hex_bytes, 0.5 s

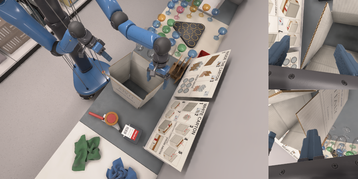R -101 674 420, 61 76 -20, -50 57 65, 0. L 177 657 267, 9 91 -40, -75 33 57, 94. Base. Camera 1105, 7 94 32, 100 -7 0

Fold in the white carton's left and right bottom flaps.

6BB88BA3C800800800FF372C92CAFB800800800000800800800
